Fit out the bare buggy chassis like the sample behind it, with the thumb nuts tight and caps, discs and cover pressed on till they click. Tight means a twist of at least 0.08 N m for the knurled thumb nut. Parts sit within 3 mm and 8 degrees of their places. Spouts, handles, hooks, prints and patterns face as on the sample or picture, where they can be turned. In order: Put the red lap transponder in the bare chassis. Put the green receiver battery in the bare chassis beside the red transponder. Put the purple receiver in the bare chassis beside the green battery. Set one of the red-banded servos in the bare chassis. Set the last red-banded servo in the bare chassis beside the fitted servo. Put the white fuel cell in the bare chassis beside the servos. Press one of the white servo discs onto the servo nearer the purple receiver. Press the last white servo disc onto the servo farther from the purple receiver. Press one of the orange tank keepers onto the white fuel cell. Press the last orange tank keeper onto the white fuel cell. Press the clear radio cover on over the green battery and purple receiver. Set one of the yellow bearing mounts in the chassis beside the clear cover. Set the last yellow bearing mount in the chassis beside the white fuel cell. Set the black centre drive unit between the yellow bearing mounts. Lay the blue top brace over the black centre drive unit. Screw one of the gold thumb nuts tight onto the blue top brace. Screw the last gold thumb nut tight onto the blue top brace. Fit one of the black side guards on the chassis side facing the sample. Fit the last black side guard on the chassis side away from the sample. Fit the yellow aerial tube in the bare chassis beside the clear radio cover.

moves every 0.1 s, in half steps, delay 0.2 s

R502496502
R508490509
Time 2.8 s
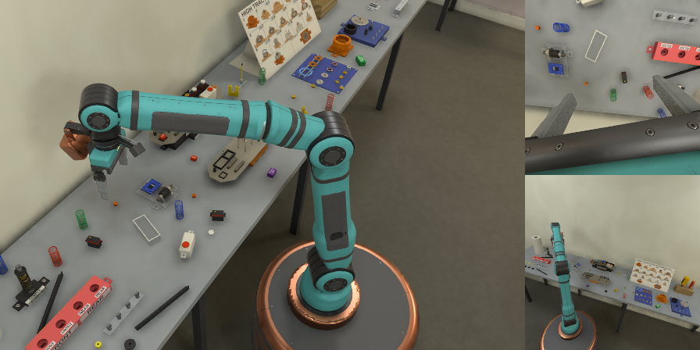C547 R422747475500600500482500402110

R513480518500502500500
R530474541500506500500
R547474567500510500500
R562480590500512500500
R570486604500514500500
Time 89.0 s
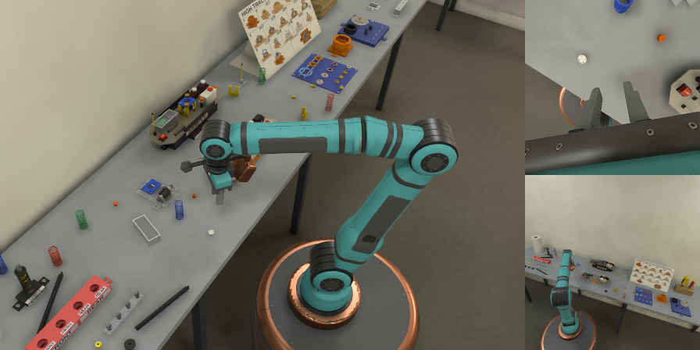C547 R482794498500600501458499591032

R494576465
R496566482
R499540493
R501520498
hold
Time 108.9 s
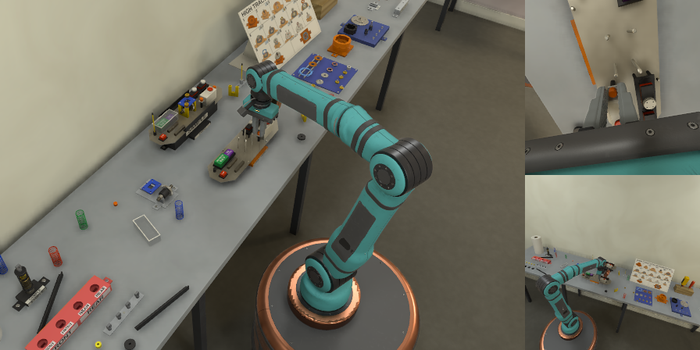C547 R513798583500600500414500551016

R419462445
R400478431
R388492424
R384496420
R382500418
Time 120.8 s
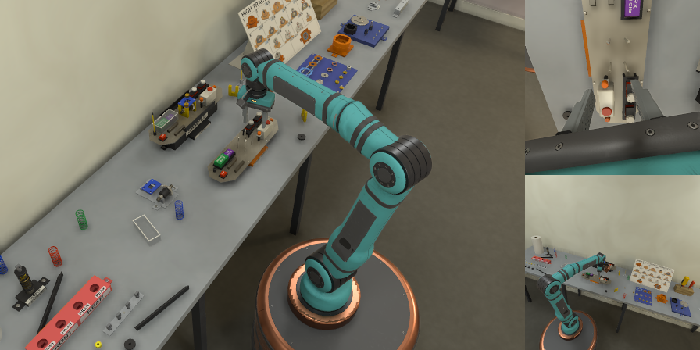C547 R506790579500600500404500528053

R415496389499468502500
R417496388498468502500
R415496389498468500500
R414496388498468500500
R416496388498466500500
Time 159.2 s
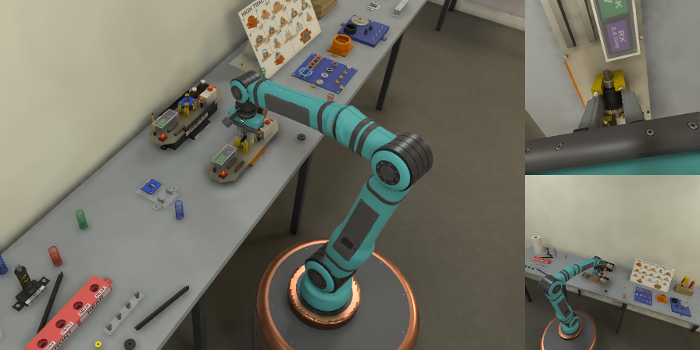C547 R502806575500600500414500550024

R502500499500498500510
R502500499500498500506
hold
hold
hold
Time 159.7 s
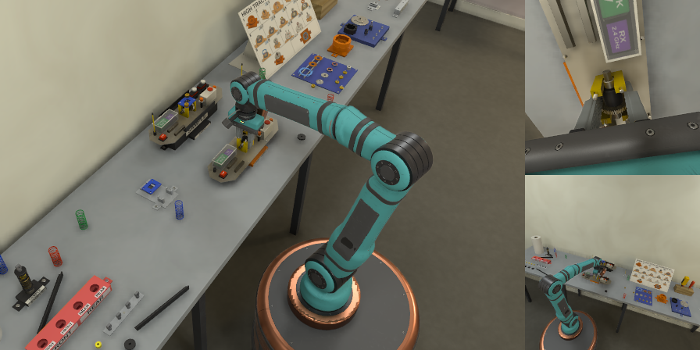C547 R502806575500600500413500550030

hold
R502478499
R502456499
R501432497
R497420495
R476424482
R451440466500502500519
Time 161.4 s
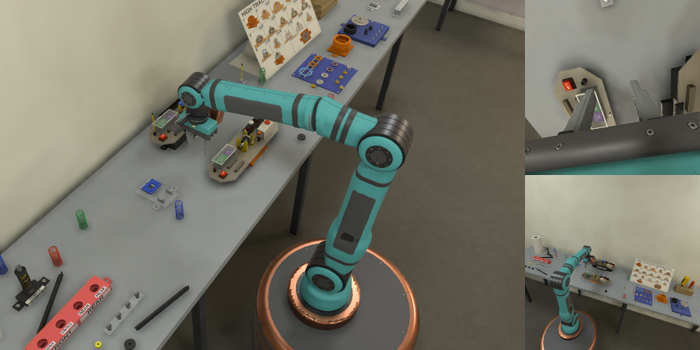C547 R462793549501600500414500551049

R383514421498502501500
R386520424
R398536433
R419556444
R447564464
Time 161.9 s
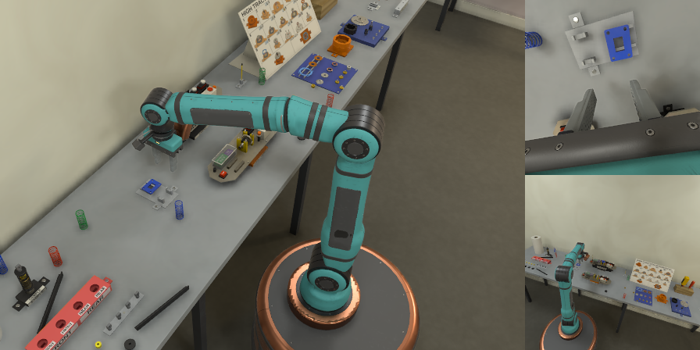C547 R436798532501600500415500552049

R472560482
R490540492
hold
hold
hold
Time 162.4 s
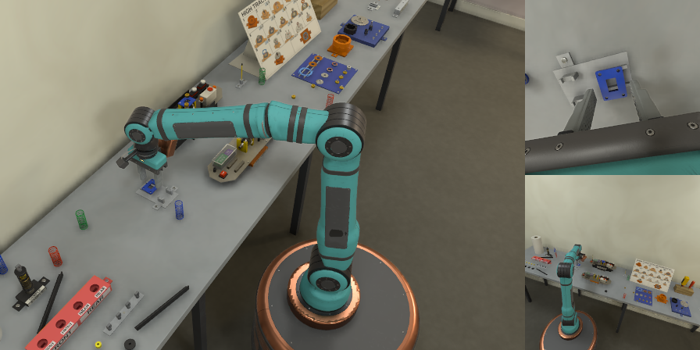C547 R430808529500600500415500552049

hold
R503508501500502500500
R504516500
R503520498
R503518498
R502512499
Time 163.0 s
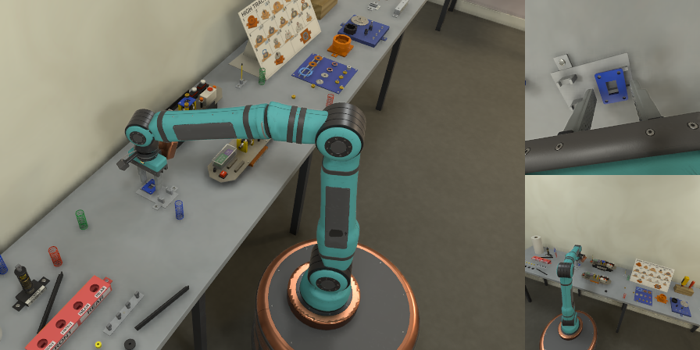C547 R431810529500600500415500553049

hold
hold
R502498499500500500486
hold
hold
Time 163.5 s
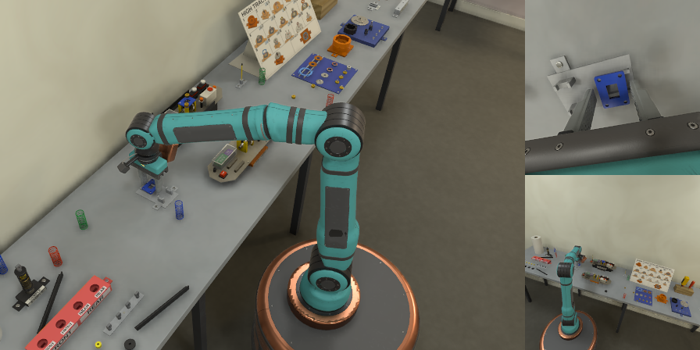C547 R431812529500600500415500553039

R503498501500500500494
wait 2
R503480501
R507460503
R523432514
R546416528
R574422546
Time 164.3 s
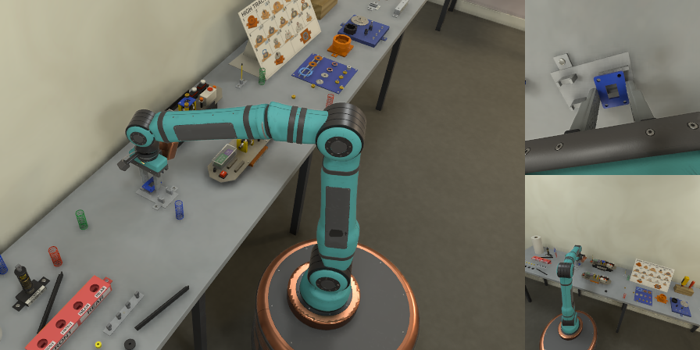C547 R432807529500600500415500553039

R595438561
R607460570502498499500
R614474573
R617482574502498499500
R617486576
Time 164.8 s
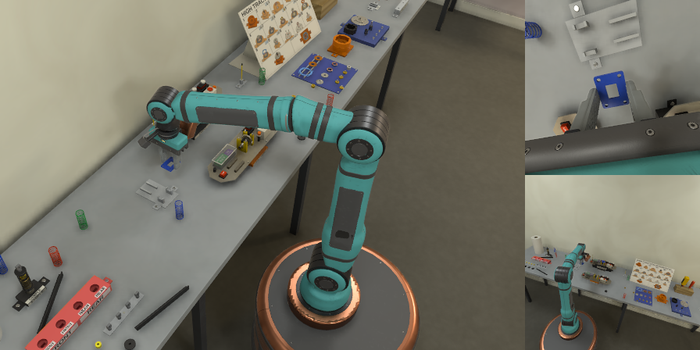C547 R450795541500600500415500553039

R619486575
R618486573502498499500
R618486574
R617488574502498499500
R618488576
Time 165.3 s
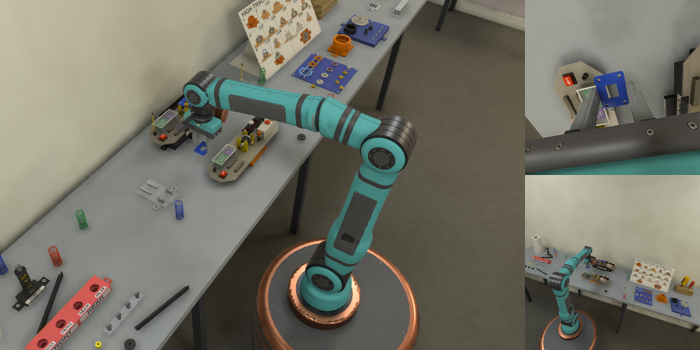C547 R474792557500600500414500552039

R615488576
R609490570502498499500
R598494563
R573510545
R547524528
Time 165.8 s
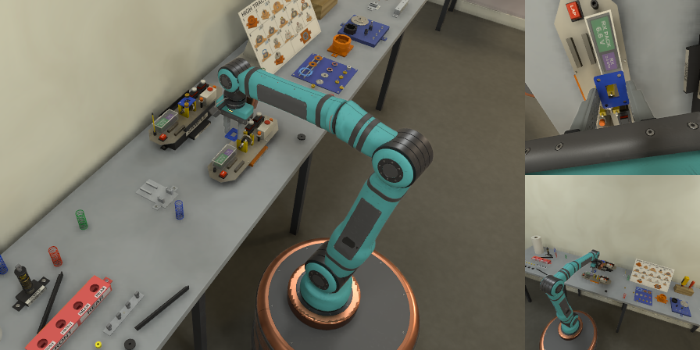C547 R497790572499600500414500551039

R521524513
hold
hold
R503500501
hold
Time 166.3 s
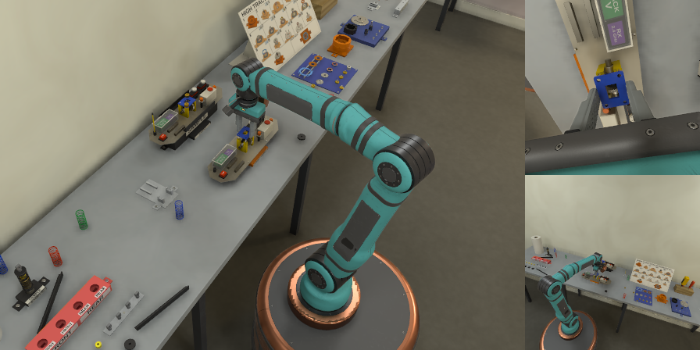C547 R503794576500600500414500551039

hold
R502500499
R502504499
R502508499498500501500
R502514499
R502518499
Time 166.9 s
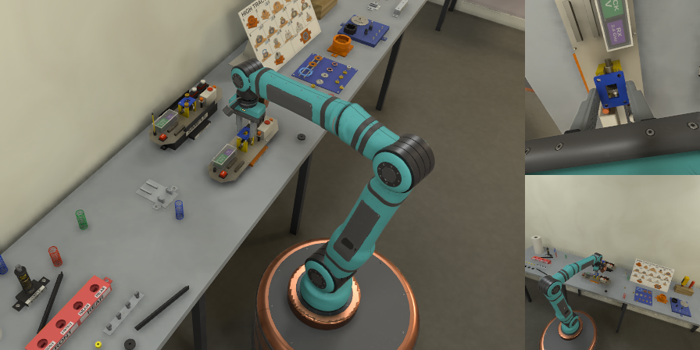C547 R503795576500600500414500551039

R502518499
R502512499
hold
hold
R502500499500500500510
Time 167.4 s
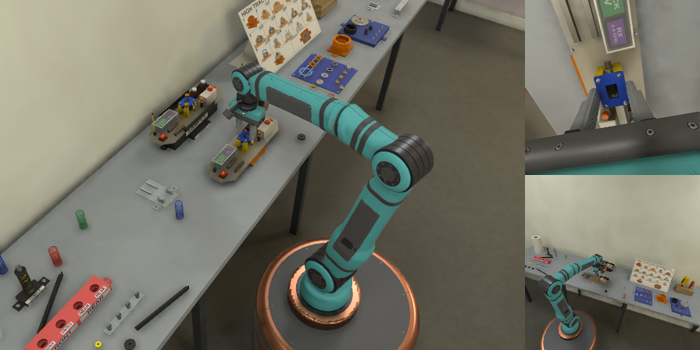C547 R503798576500600500414500551039

R502500499500500500505
hold
hold
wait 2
R503478501500498500500
R506458506500494500500
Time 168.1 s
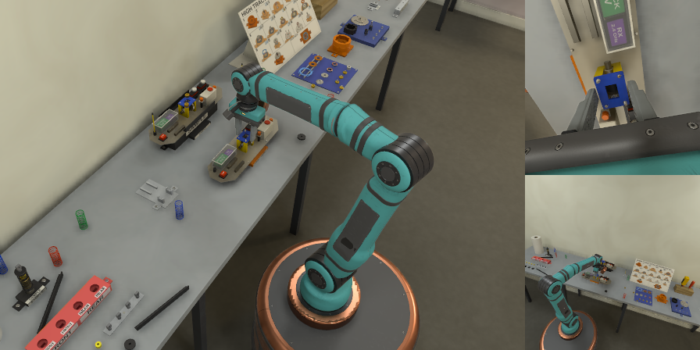C547 R503798576500600500414500551044

R520442530500474500500
R535444558501454502493
R553464587500430500500
R566486607500416500493
R573504618502406499500
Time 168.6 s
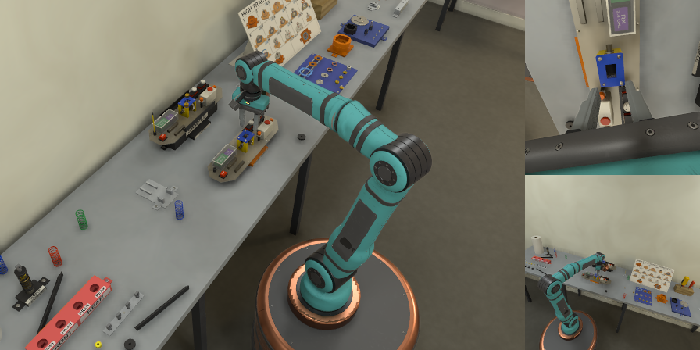C547 R507789584499600500405500530037

R575514621502402500500
R575516621502402500500
R576518622502402500500
R577518622502402500500
R575518623503402499500
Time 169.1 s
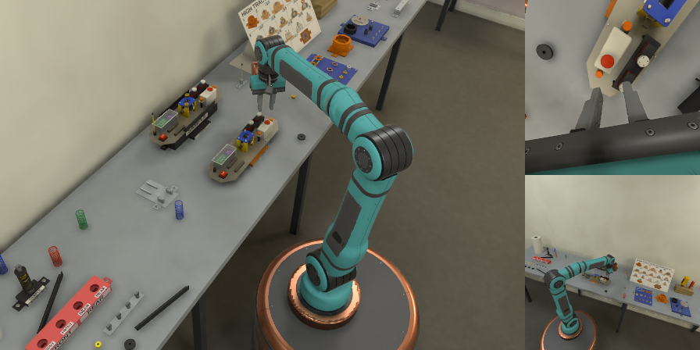C547 R522792609499600499407499463030

R575518622501402498500
R574516622501402498500
R575518622501402499500
R574522617502404499500
R564538602502416499500
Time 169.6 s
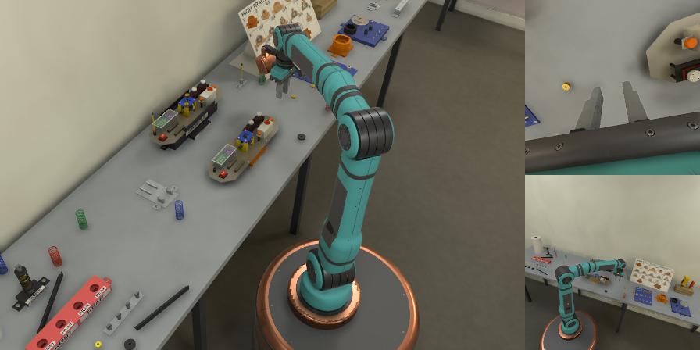C547 R537796635500600499454499411030

R553556583500430500500
R534566554500454500500
R519562528500474500500
R508542510
hold
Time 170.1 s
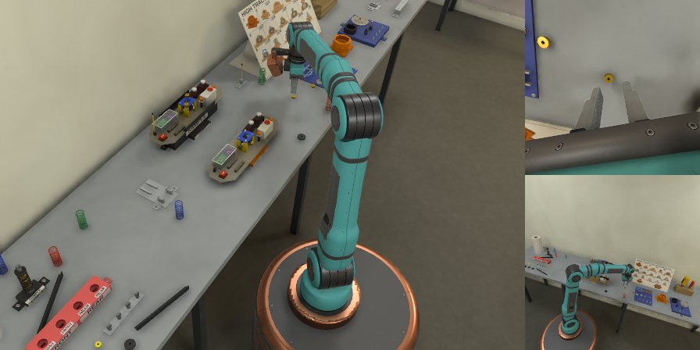C547 R547807651500600499498499400030

hold
hold
R502498498
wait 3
R502496496
hold
hold
R502508496
R502518496
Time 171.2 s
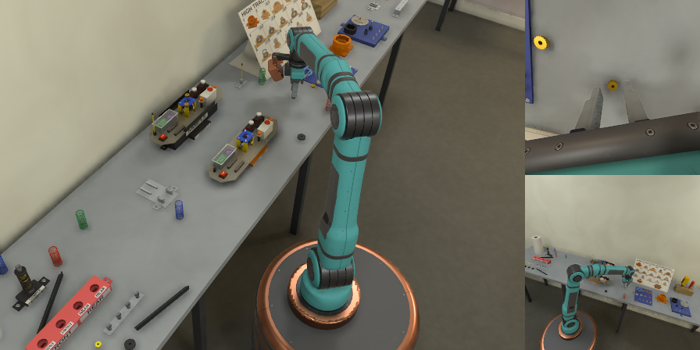C547 R547809651500600500499500400030

R502526496
R502524498502500500500
hold
hold
hold
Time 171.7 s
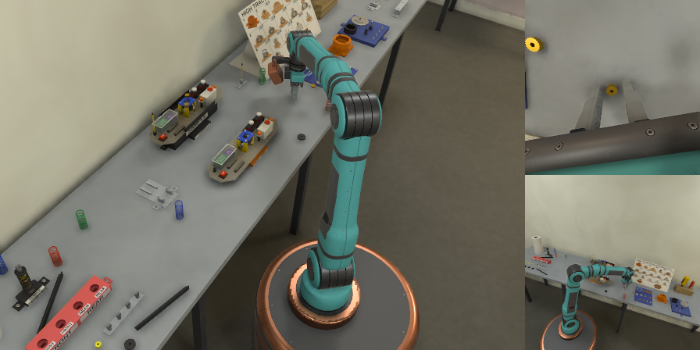C547 R547814651500600500499500400030

R500498498500500500481
hold
hold
R502498498
hold
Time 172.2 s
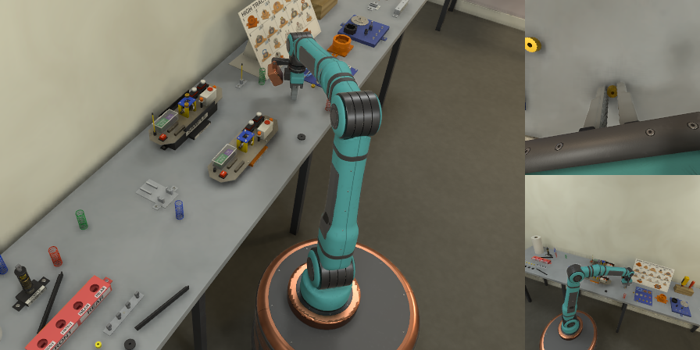C547 R547814651500600500499500400014

R502498498500500500495
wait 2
R500480496500498500492
R500460492500496500500
R492430478500486500500
R482412462500474500500
R467412437500456500500
R457424415500440500500
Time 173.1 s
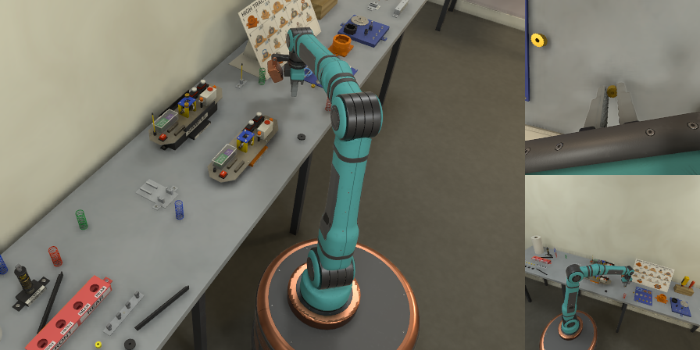C547 R546805649500600500506500400014

R447444398500426502500
R443460389500420502500
R440476384499416502500
R438486384498416499500
R438492382498414499500
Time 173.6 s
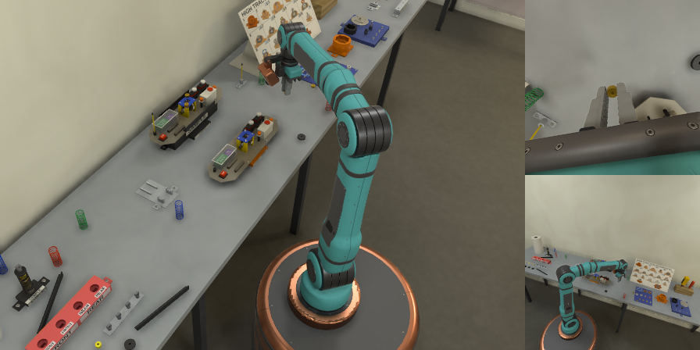C547 R535794629500600501554501416014

R440492382497414500500
R439492382499414501500
R439492381498414501500
R437492382498414501500
R438494381498414501500
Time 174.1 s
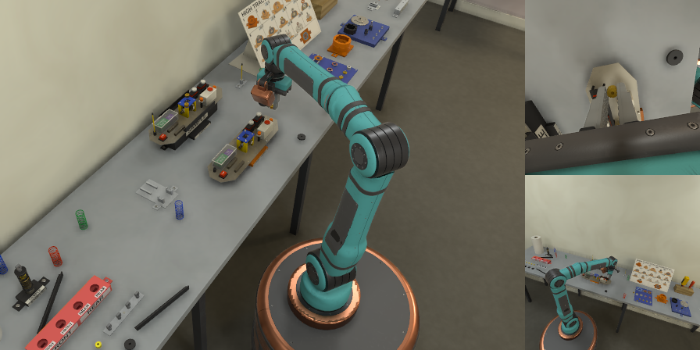C547 R522793605501600501593500463014

R438494382498414501500
R438494381498414502500
R441492386498418502500
R446494397498426502500
R460500420500442502500
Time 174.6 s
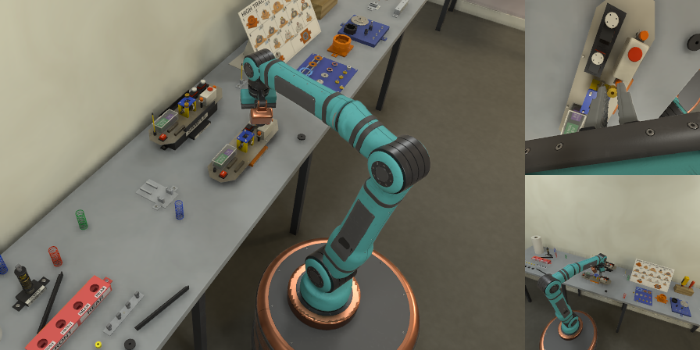C547 R509791580500600500597500524014

R473506446499460502500
R485508471
R493504487498490499500
hold
hold
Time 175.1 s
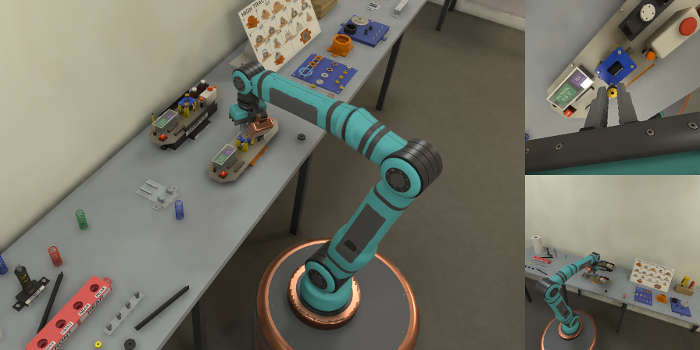C547 R503792569500600500587500550014

hold
R503506499502500501500
R502512501
R502516501501500503500
R500514500
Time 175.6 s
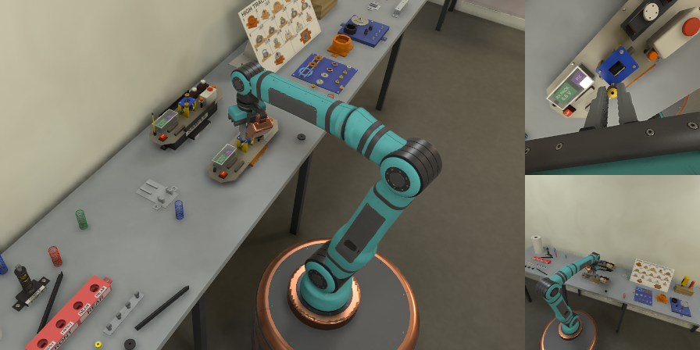C547 R503793569500600500586500550014

R501512498
R503510499
R503508499
hold
hold
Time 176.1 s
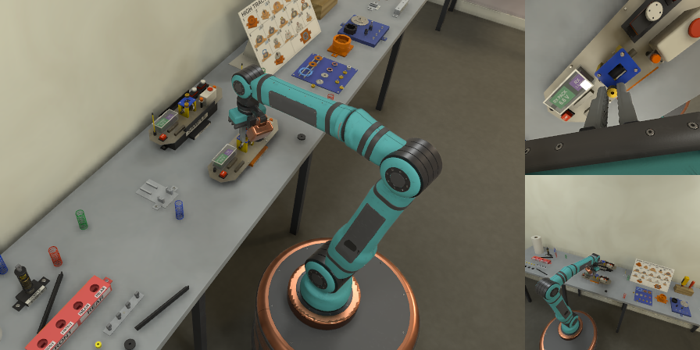C547 R503796570499600500586501550014

R501502498500546500504
R503502499500592500500
R503502499500628500500
R503502499500638500500
R502502498500642500500
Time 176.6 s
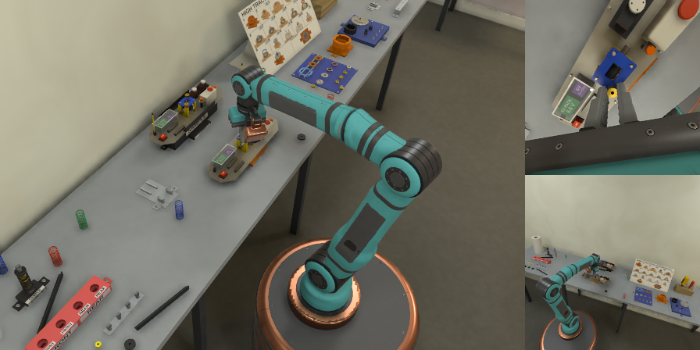C547 R503796570500600501600500503014

R504502498498644502500
R503500497499644502500
R504500498498644501500
R505500496500644500500
R504500495500644500500
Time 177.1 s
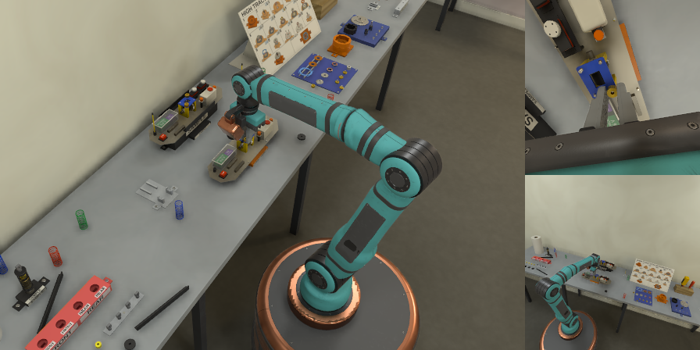C547 R503796570499600500555501416014

R505500496500644500500
R504500495498644501500
R504500496498644500500
R503500495498644500500
R502500495498644501500
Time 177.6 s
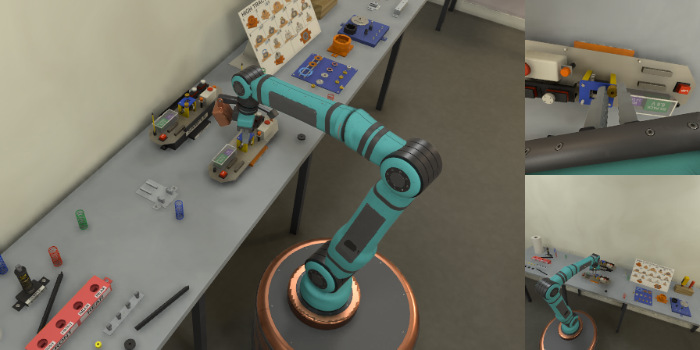C547 R503796570499600501466500406014

R504500495500642500500
R503500494499642499500
R503500495497644501500
R502500494497644501500
R501500496498644500500
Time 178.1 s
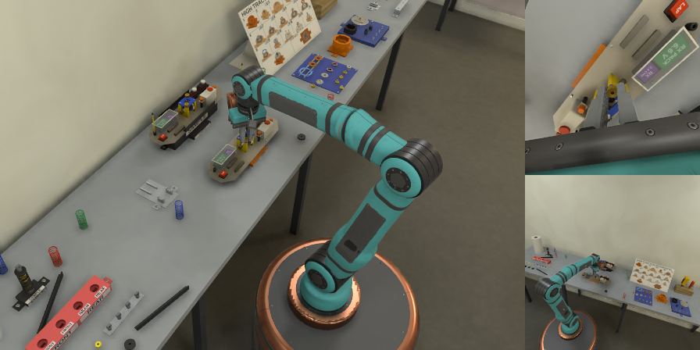C547 R503796570499600501402499480014

R502500496498644500500
R501500496498644500500
R500500496498644501500
R502500496498644501500
R501500496497644500500
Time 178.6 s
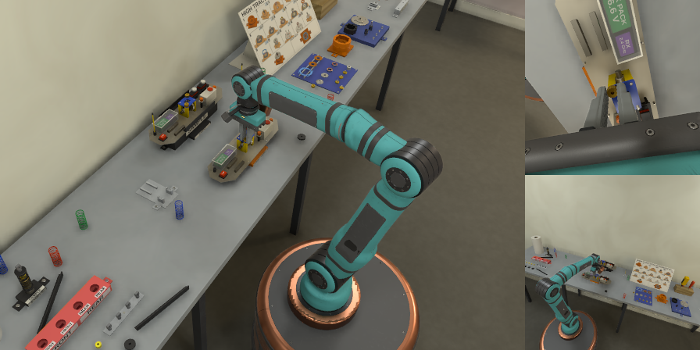C547 R503796570499600501433499574014

R502500497497644501500
R501500496497644501500
R502500498498636502500
R502500498498598500500
R501500498498554501500
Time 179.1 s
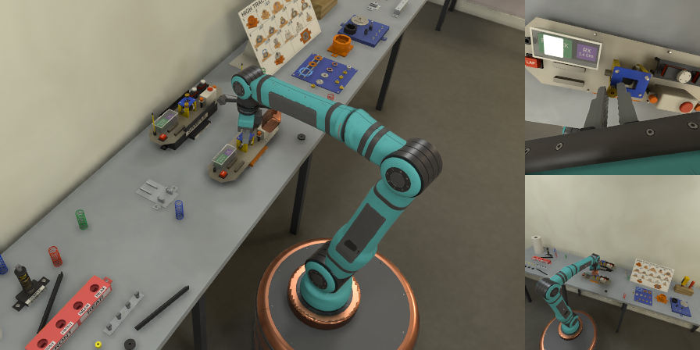C547 R503796570499600501528499596014

hold
hold
hold
hold
R501500497500454500510
R501500497500408500500
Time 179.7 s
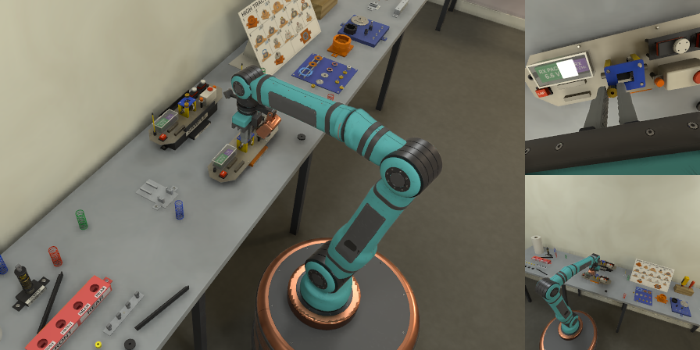C547 R503796570500600501550500587014

R501500497500372500500
R502498499500362500500
R502498500500358500500
R502498498500356500500
R502498499500356500500
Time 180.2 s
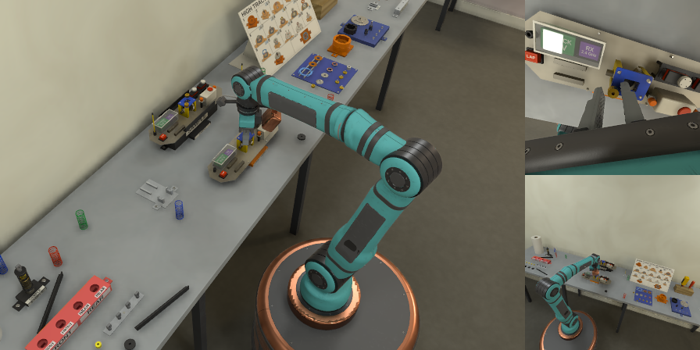C547 R503797569499600500481500598024

R503496499502356501500
R501498498503358500500
R502498499503358500500
R502498499502356499500
R502498500500356500500
